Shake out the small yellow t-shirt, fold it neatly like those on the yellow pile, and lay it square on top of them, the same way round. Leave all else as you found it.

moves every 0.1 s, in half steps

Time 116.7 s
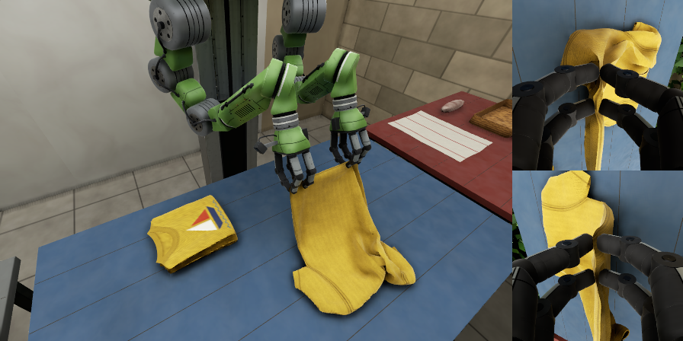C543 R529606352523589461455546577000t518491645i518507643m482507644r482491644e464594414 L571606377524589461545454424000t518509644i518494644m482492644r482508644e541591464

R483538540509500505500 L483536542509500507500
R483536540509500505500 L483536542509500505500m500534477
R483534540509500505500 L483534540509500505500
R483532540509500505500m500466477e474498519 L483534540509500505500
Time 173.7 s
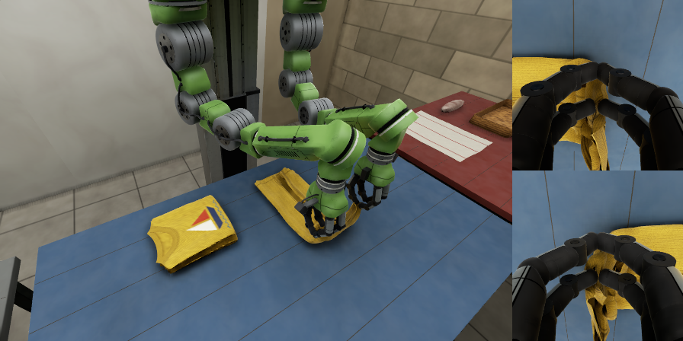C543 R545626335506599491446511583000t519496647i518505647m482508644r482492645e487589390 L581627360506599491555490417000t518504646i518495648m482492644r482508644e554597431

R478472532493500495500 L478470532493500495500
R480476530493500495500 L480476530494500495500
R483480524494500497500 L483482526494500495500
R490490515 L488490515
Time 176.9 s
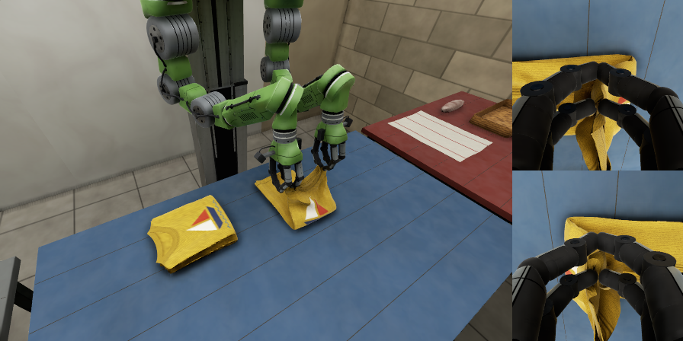C543 R525621368511598484446519582000t519496647i518505647m482508644r482492645e465592424 L561621392511598484554481418000t518504646i518495648m482492644r482508644e534599466

R474516533493500495500e480516520 L474514533491500495500e478518550
R474522533493500495500 L472520533491500495500
R474524535489500493500 L474524533491500493500
R472526537489500493500 L474524535491500493500
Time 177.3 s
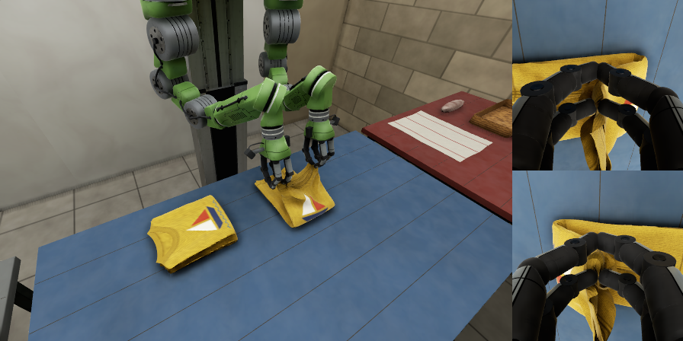C543 R519625374515596477447528580000t519496647i518505647m482508644r482492645e456599432 L556625399515596477553473420000t518504646i518495648m482492644r482508644e530604477

R474528537489500493500 L472526537489500493500
R474530537487500492500 L472530537487500492500
R474532537487500490500m500465476 L476534537487500490500
R476534537487500490500 L476536537487500490500
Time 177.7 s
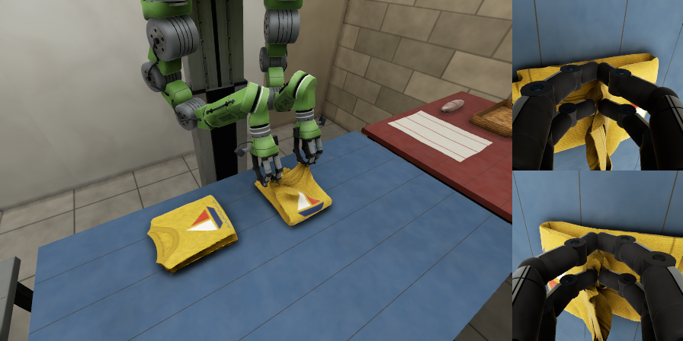C543 R514631382521592468449538577000t519496647i518505647m482507644r482492645e444606442 L550631406521592468551462423000t518504646i518495648m482492644r482508644e526612491

R478536536487500492500 L476536535487500490500m500534477
R478536534489500493500 L478534534489500493500
R478534532491500493500 L478532532491500495500
R478532530493498495500 L480532530493500495500
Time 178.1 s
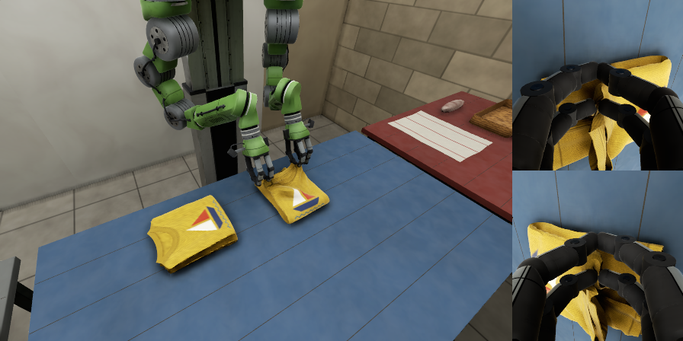C543 R509638389526588460452548573000t519496647i518505647m482507644r482492645e431611450 L546638413526588460549452427000t518504646i518495648m482492644r482508644e524616507

R481530526493498495500 L483530528493500495500
R483526522494500495500 L483526524493500495500
R486522520496500498500 L486524519
R492516513 L493516511498500498500
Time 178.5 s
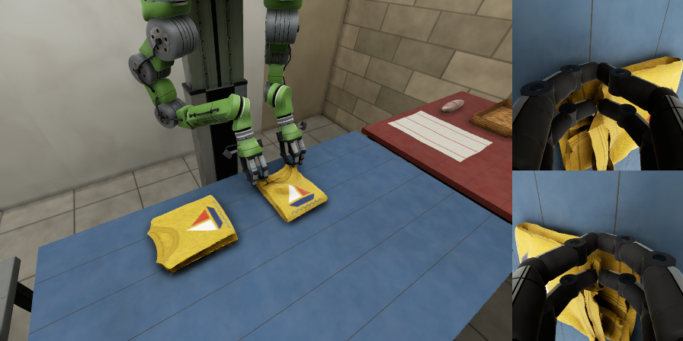C543 R506643394529585456453552571000t519496647i518505647m482507644r482492645e421612453 L542643419529585456547447429000t518504646i518495648m482493644r482508644e526616518

hold
hold
hold
hold
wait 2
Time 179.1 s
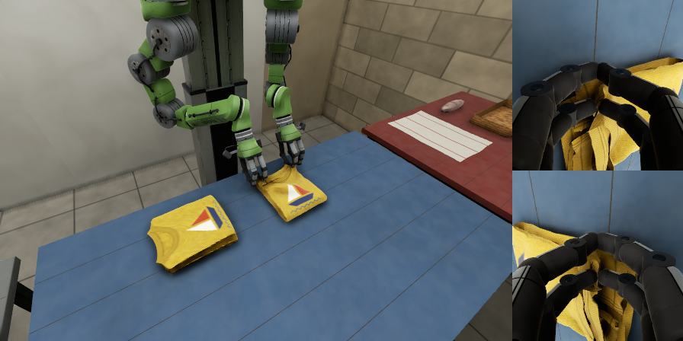C543 R506644395529585456453553571000t519496647i518505647m482507644r482492645e421612454 L542643419530585456547447429000t518504646i518495648m482493644r482508644e526616519

hold
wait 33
R496504504496500498500 L496504504496500498500
R493506507493500495500 L493508507492500497500
R491510509491500493500 L493510511491500495500
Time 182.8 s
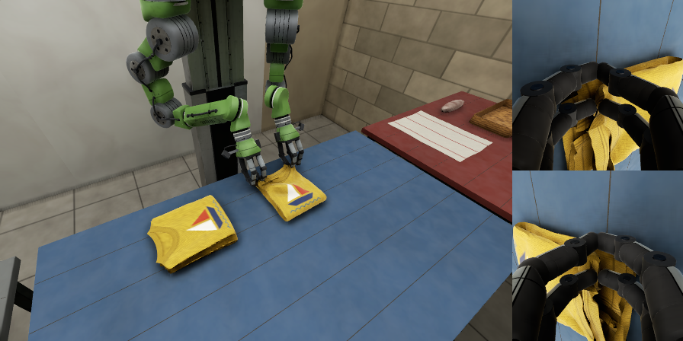C543 R505644396531583453454556569000t519496647i518505647m482507644r482492645e418612454 L541644420531583453546444431000t518504646i518495648m482493644r482508644e527616522

R489512511489500493500 L492510513491500493500
R489512511489500493500 L491512511489500491500
R491512509489500493500 L491512509489500493500
R493512507491500493500 L493512509489500493500
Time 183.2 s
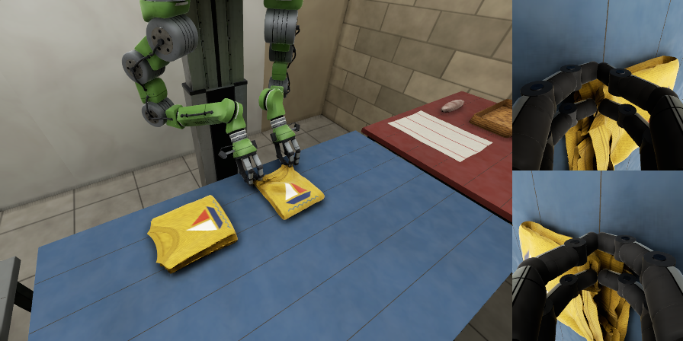C543 R503646397535577447457564564000t519496647i518505647m482507644r482492645e410611455 L540646422536577447543436436000t518504646i518495648m482493644r482508644e531614528

R493510507493500493500 L493510507491500495500
R495506506494500495500
R498504502
L500502500500500498500
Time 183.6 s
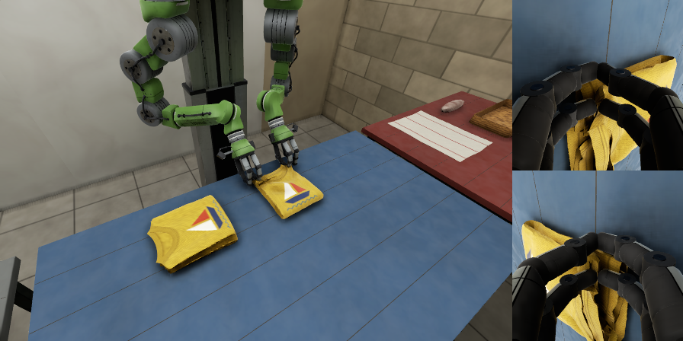C543 R502647398537574444459567562000t519496647i518505647m482507644r482492645e406611454 L539647423537574444542433438000t518504646i518495648m482493644r482508644e534614531

hold
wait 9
Rt499528481i500460469m500466477r500536475 Lt500472481i500542467m500533478r500466477
R500500500t499521487i500469479m500474485r500528484 Lt500480488i500532479m500525486r500474486
R500498500t500502496i500493494m500494497r500507496 L500500502t500499497i500507494m500506498r500493498
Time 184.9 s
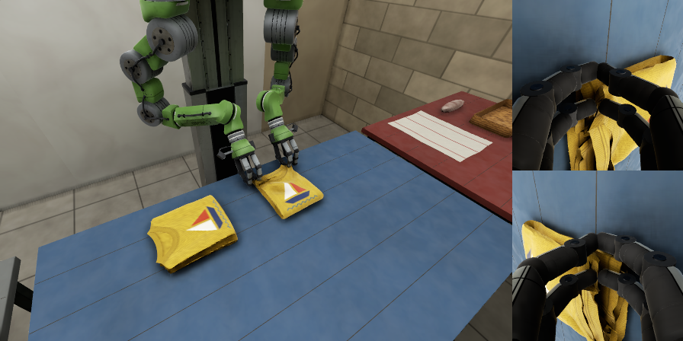C543 R502646398537574444459567562000t518495647i518505647m482507644r482492645e406611454 L539647423538574445541433438000t518505646i518495648m482493644r482509645e534614531

R500498502t500496500i500503499m500501502r500500501 L500498502t500504500i500496499m500498502r500500502
R498498502t500491500i500510500m500509502r500493501 L500498502t500510500i500489499m500491502r500508502
Rt500487501i500515501m500516502r500486501 L498498502t500514501i500485500m500484502r500515501
Rt500486500i500515500m500515501r500485500 Lt500513500i500486500m500485501r500515500
